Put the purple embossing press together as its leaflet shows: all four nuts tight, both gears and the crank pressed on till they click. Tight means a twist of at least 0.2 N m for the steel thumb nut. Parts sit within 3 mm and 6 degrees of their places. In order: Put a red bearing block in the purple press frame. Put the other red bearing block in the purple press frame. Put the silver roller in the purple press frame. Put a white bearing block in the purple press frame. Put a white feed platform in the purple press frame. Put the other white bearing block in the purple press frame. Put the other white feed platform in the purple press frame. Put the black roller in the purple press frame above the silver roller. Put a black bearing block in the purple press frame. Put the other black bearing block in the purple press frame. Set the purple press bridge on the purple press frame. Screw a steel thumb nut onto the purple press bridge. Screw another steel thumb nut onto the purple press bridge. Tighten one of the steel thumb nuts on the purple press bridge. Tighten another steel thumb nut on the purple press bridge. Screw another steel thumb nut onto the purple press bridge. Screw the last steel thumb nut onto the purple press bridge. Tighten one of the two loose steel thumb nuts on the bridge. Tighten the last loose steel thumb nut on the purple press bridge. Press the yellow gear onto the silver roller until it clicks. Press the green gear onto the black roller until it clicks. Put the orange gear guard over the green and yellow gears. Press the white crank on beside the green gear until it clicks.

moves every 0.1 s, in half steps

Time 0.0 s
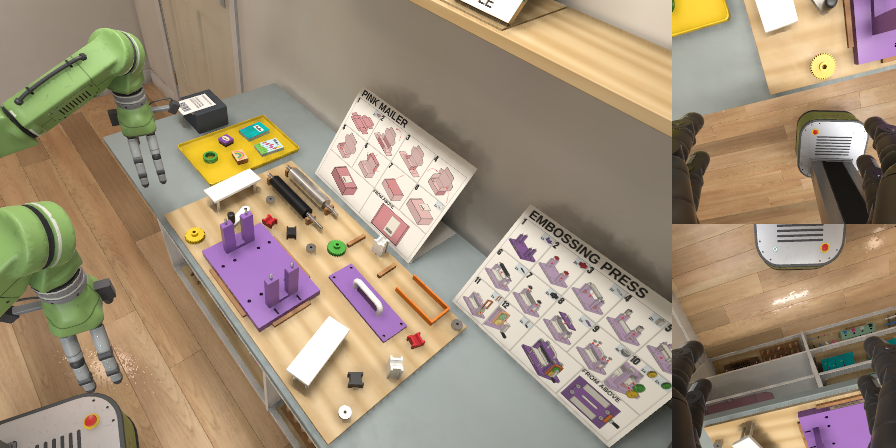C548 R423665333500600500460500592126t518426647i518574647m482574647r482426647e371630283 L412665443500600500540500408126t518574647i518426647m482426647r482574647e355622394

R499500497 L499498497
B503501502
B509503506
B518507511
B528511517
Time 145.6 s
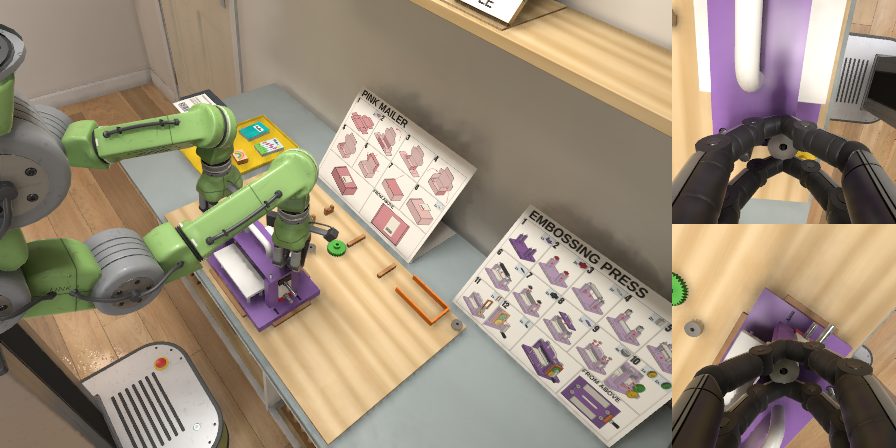C548 R497685390500600500464500407000t519498644i518504644m482503644r482497644e438631342 L457684419500600500421500439000t519501644i518495645m482497645r482503645e381630411

R498498499500604500500r500540467 L498498499500608500500t499472479r500458464
R498498499500604500500i500459465m500459465 L498498499500608500500m500541464
R498498499500604500500 L498498499500610500500
R498498499500604500500r500540466 L498498499500610500500
R496498499500604500500 L498500499500610500500
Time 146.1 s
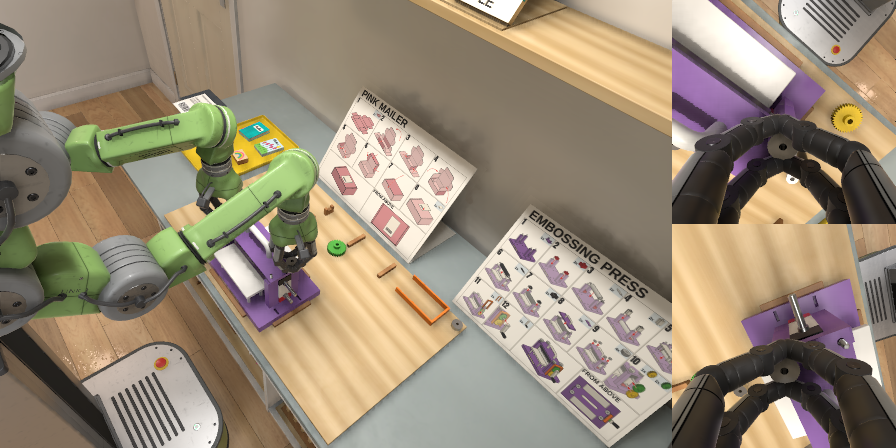C548 R497685390500600500403500477000t519498644i518504645m482503645r482497644e438636342 L457684419500600500406500535000t519500644i518494646m482497645r482504645e381634411

R498498499500604500500 L499500497500610500500
R498498499499604502500r500540466 L499498497500610500500
R498498499499604502500i500458464 L498498499500610500500
R496498499500604500500 L498500499500610500500t499475482i500545461
R496498499500604500500i500457463r500539467 L496500499502608501500
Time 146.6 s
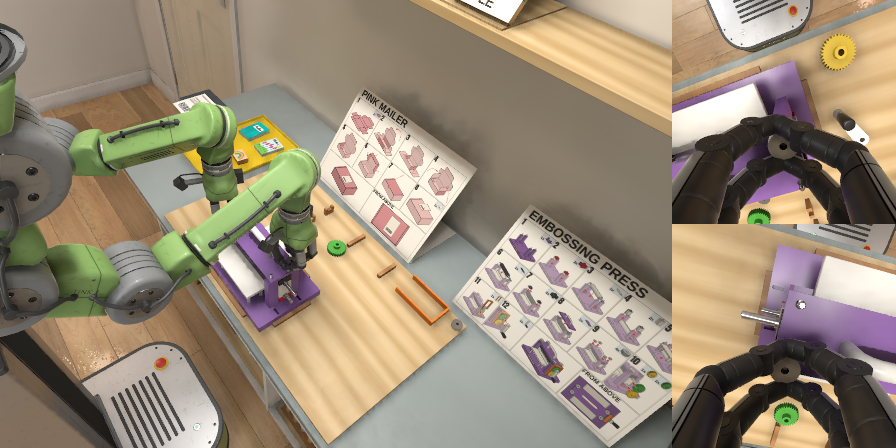C548 R497684390500600500419500559000t519498644i518505646m482504645r482498644e439640343 L457684419500600500470500595000t519497642i518493647m482496646r482505645e382637412

R498498499500604500500m500458463 L496498499502608501500m500543463
R498498499500604500500 L497500497500610500500
R497498501500604500500 L496500499500610500500i500547460
R497498501500604500500 L497500501500602500500i500548459
R497498501500604500500 L497500501500564500500t498478485i500546463m500539468r500460468
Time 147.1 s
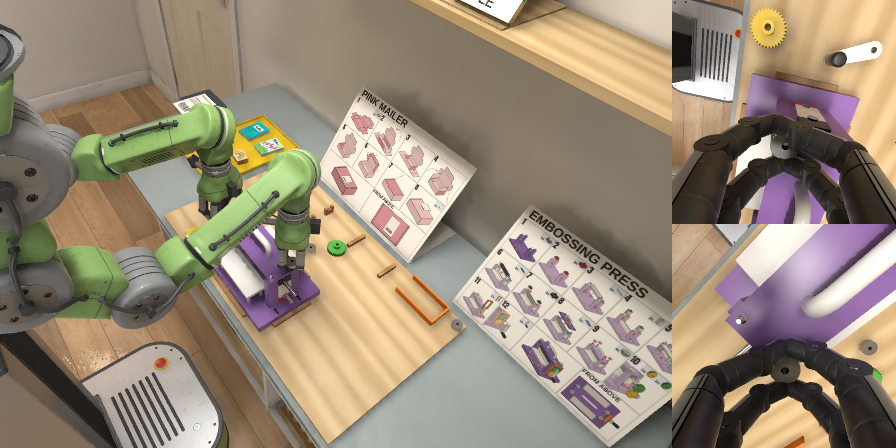C548 R497685390500600500502500600000t519498644i518506646m482505645r482499643e440644344 L457684419500600500564500577000t520496641i518491648m482498645r482504645e382641412

R497498501500598500500t500524484i500461470m500462471r500533475 L497500501500524500500t498484490i500540471m500533476r500466476
R498498499500560500500t500520488i500466477m500467477r500528481 Lt499481487i500544466m500537471r500462471
R496500499500522500500t499520487i500466475m500464474r500530479 Lt499478484i500547461m500540466r500458466
R496500499500504500500t499522485i500462470m500460469r500533474 Lt499477482i500549458m500542463r500457463
Rt499525482i500458465m500456464r500536470
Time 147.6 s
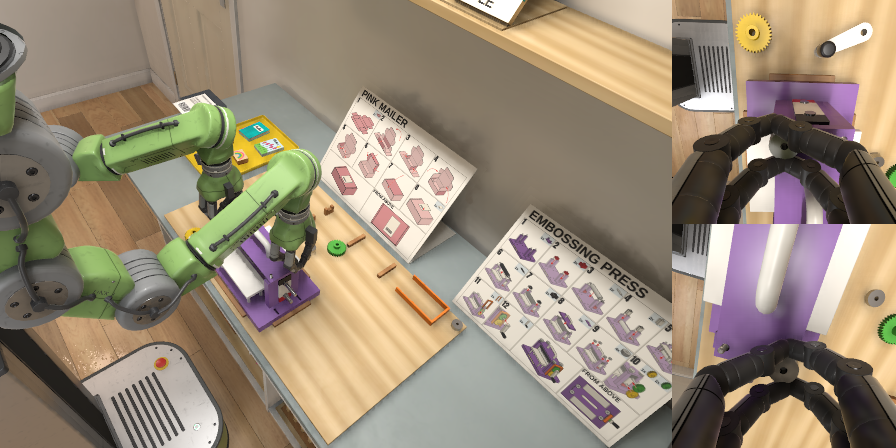C548 R497685390500600500555500583000t519499643i518506646m482507647r482499643e440646344 L457684419500600500578500563000t520496641i518491648m482498645r482504645e382641412

Rt499526481i500457463m500455462r500537469 Lt499477483i500548460m500541465r500458464
Rt499516489i500467476m500466475r500526481 Lt499488491i500537473m500530478r500469477
Rt499495500i500493493m500492493r500500498 Lt499509501i500511491m500503495r500495494
Rt499479503i500514499m500513499r500480503 Lt499525505i500489498m500482501r500516501
Rt499479504i500516500m500515500r500477504 Lt499525506i500485500m500479503r500519502
Rt500483503 Lt499518504i500485502m500479504r500519503
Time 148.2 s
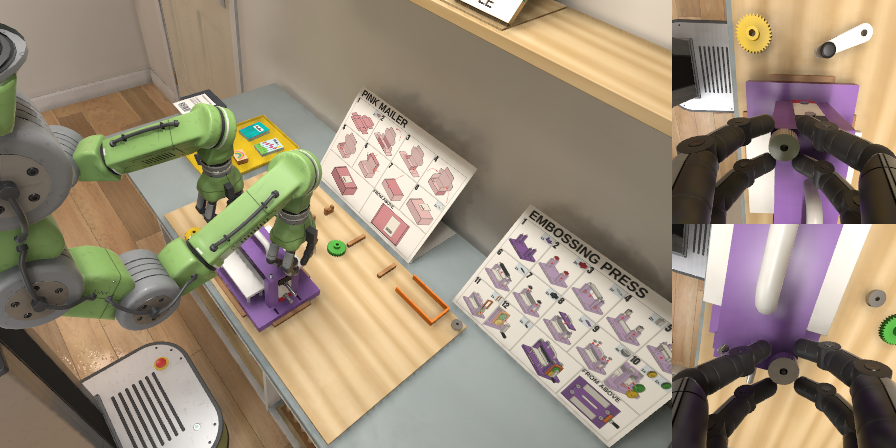C548 R497685390500600500555500583017t518483645i518516645m482516646r482486645e440646344 L457685419500600500578500563017t519517646i518484646m482486645r482515646e382641412

Rt500493501r500490502 Li500492501m500490501r500509501
Rt500498501 L498498499
R498496499r500499500
R500492500 L500494500
R498490499500494500500 L498490499500492500500m500501500
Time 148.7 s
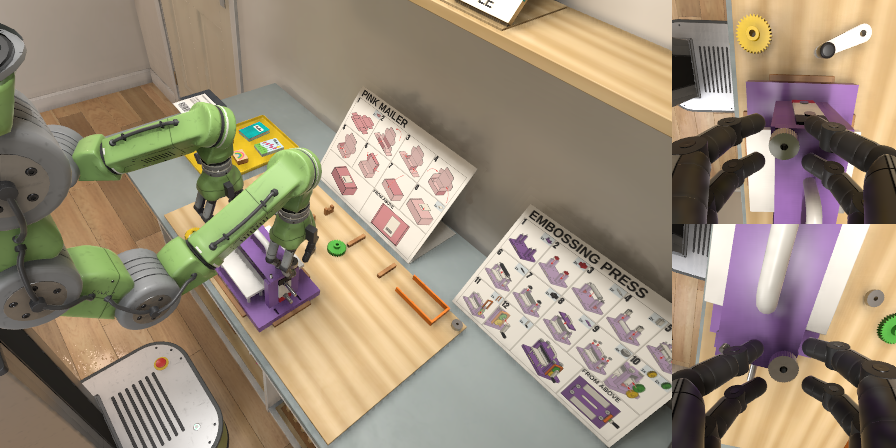C548 R497684391500600500555500584031t518476647i518523646m482523647r482477646e440645344 L457684419500600500577500563031t518524647i518476647m482476646r482524647e382641412

R498492499500466500500e498484499 L498490499500456500500e500498500
R496496499500434500500 L498496499500418500500
R498498499500418500500 L498498499500400500500
R499500497500422500500 L496500499500396500500
R507500498500450500500 L498498499500394500500
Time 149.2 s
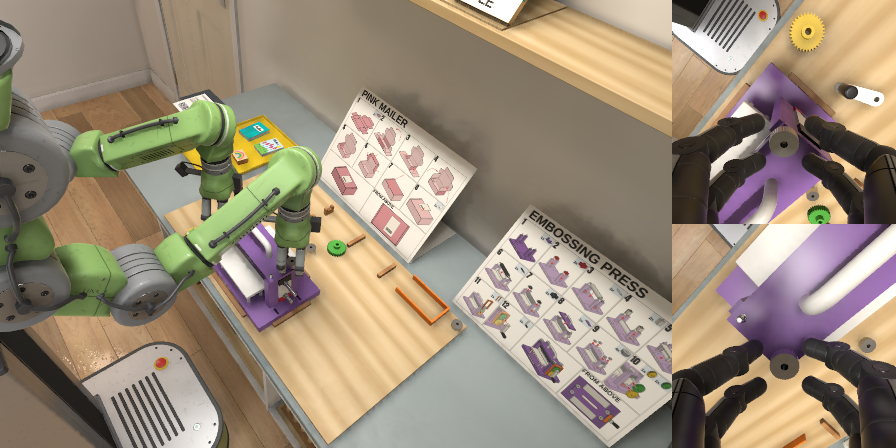C548 R497683390500600500499500600031t518476647i518523646m482523647r482477646e440642344 L457683419500600500509500600031t518524647i518476647m482477646r482524647e382638412

R515504501 L498500499500396500500
R519504501 L500500500500396500500
R519504501501500498500 L498500499500394500500
R511502500 L498498499501394498500
L498498499501394498500
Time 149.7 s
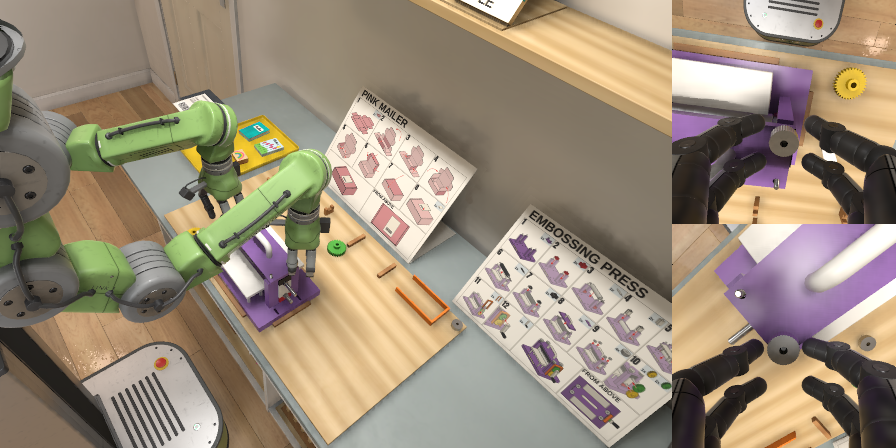C548 R502684391500600500496500600031t518476647i518523646m482523647r482477646e443642345 L457683419500600500422500563031t518524647i518476647m482477646r482524647e381633411

L496498499500396500500
L496498499500396500500
L498498499500396500500
L500498500500394500500
L497500501500396500500
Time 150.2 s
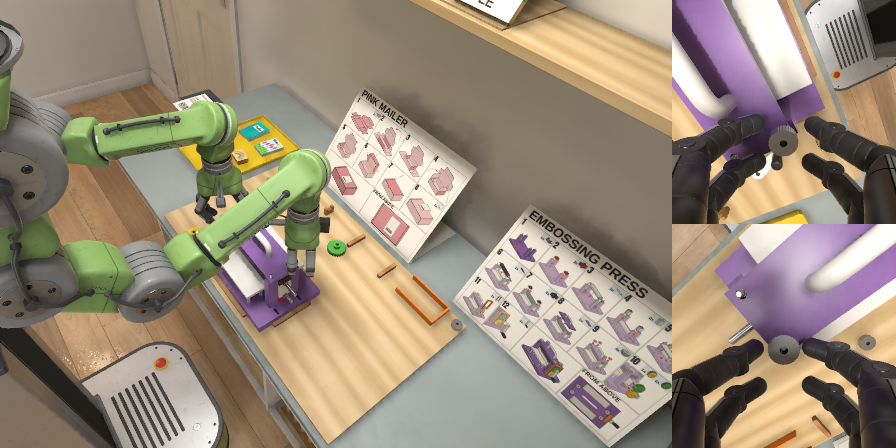C548 R502684390500600500496500600031t518476647i518523646m482523647r482477646e443642345 L457683419499600500404499472031t518524647i518476647m482477646r482524647e381628411

L498500499501396498500
L498498499501394498500e498490499
L498498499500394500500
L498498499500394500500e500496500
R498500499 L498498499500396500500
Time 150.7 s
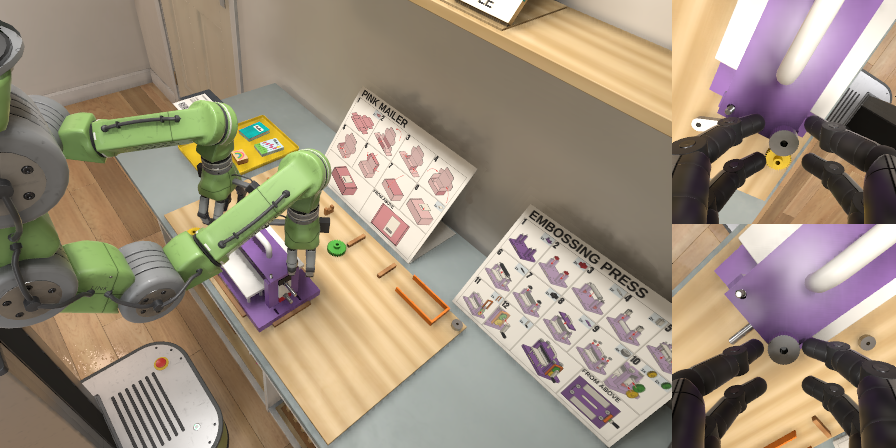C548 R502684390500600500496500600031t518476647i518523646m482523647r482477646e443642345 L457683419500600500470500405031t518524647i518476647m482477646r482524647e381625411

L496500499500396500500e498502499
L496500499500402500500
L488502498500438500500e492504499
Re502494501 L482502496
L479504494
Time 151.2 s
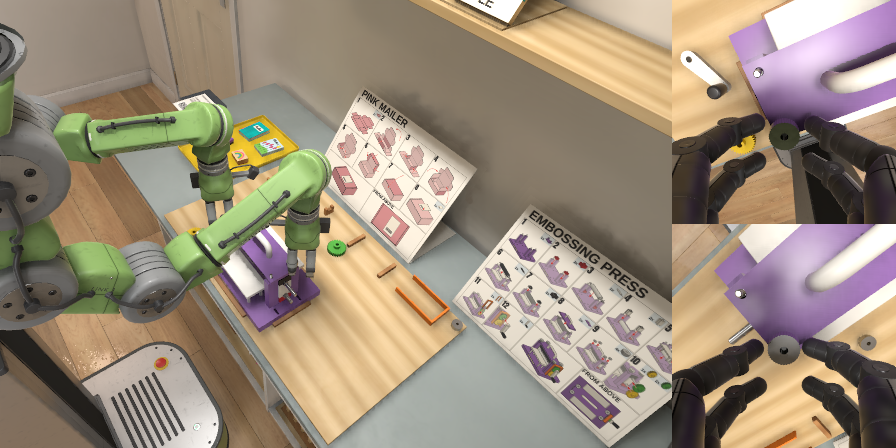C548 R502684390500600500496500600031t518476647i518523646m482523647r482477646e443642345 L455684419500600499526499403031t518524647i518476647m482477646r482524647e378625411

L481504495
L484504496500500500500
hold
hold
hold
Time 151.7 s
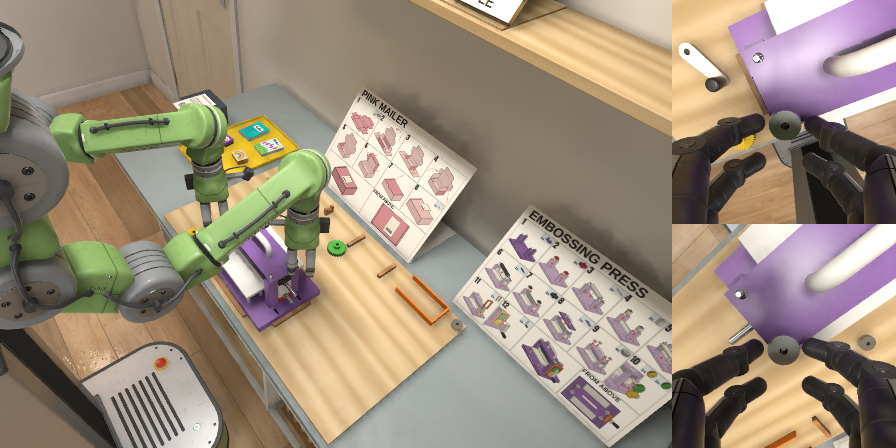C548 R502684391500600500496500600031t518476647i518523646m482523647r482477646e443642345 L452684418500600499526499403031t518524647i518476647m482477646r482524647e376625411

Rt500506499i500496500m500495500r500504500 Lt500495500i500506500m500504500r500495500
hold
Rt500506500i500495500m500495500r500504500 Lt500495500i500506500m500504500r500495500
Rt500499500i500495500m500495500r500504500 Lt500499500i500501500m500504500r500495500
Rt500499500i500501500m500495500r500504500 Lm500504500r500495500
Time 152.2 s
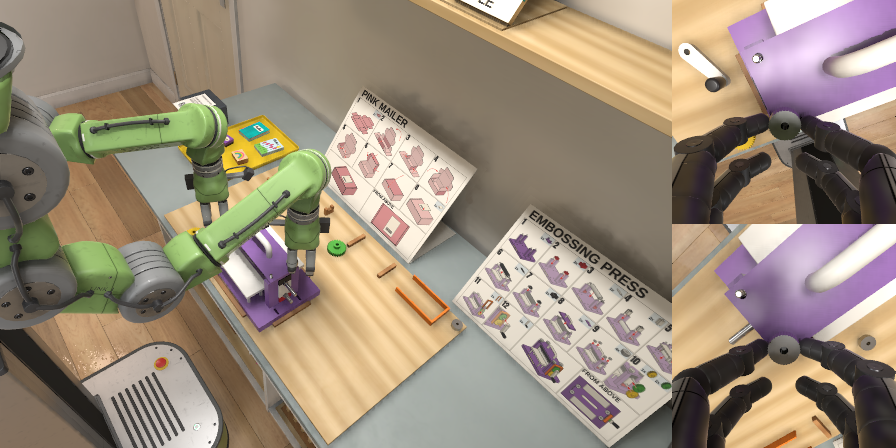C548 R502684390500600500496500600023t518480647i518520647m482517647r482482646e443642345 L453684418500600499526499403024t518520647i518480647m482482646r482517647e376625411

Ri500501500m500495500r500504500 Lm500504500r500495500
Rm500495500r500505500 Lm500504500r500495500
Rm500495500 Lm500504500r500495500
Rm500495500r500505500 Lm500504500r500495500
Rm500495500r500505500 Lm500505500r500495500
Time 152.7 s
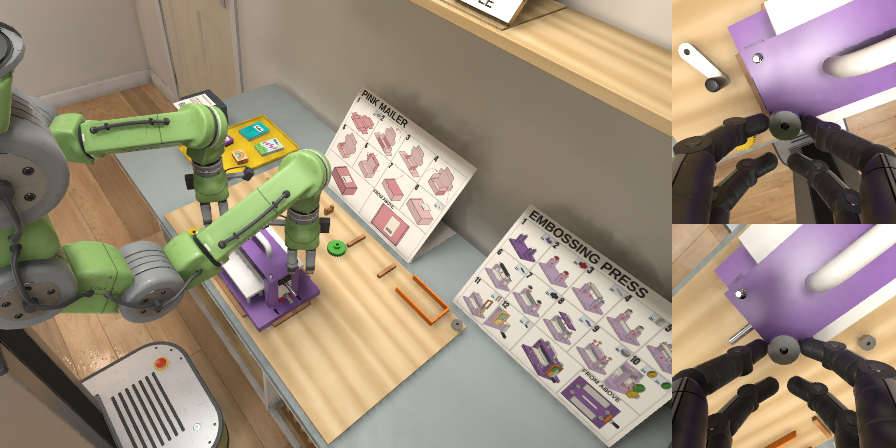C548 R502684390500600500496500600025t518480647i518521647m482509647r482488646e443642345 L453684418500600499526499403024t518520647i518480647m482488646r482510647e376625411

Rm500495500r500505500 Lm500505500r500495500
Rm500495500r500505500 Lm500505500r500495500
Rr500505500 Lm500505500r500496500
Rt500507498i500490497m500491495r500509496 Lt500498499i500503499m500501499r500498499
Rt500521491i500470486m500472482r500527483 Lt500485494i500522491m500519490r500480489
Rt500504499i500494498m500492497r500507497 Lt500472486i500539478m500535475r500464474
Rt500516493i500476489m500475485r500525486 Lt500464479i500548466m500543463r500457462
